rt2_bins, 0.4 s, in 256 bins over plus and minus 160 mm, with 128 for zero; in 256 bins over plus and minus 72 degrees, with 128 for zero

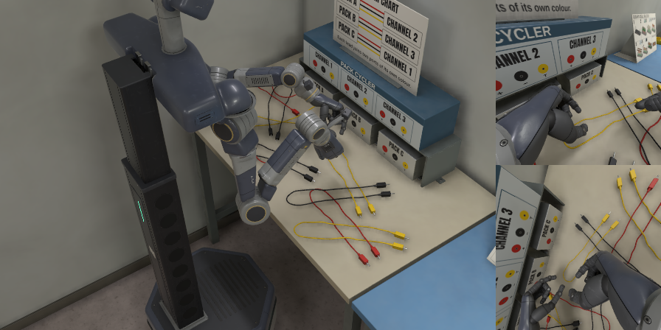R 423 -209 1028, 53 73 -43, 18 -59 -78, 13, tips 16 27 124, 15 67 125, 7 43 74, -10 40 66, -22 39 59. L 497 -133 962, -22 -55 -81, -93 37 0, 13, tips 15 -27 124, 15 -67 125, 6 -44 74, -10 -40 66, -21 -39 59. Base. Camera -481 -1310 2266, 35 64 -69, 85 -53 -6

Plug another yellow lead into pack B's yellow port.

0 128 127 128 128 128 128 220 128 128 128 128 128 128 128 128 128 128 128 128 128 128 128 128 128 128 128 128 128 221 128 128 128 128 128 128 128 128 128 128 128 128 128 128 128 93 46 128
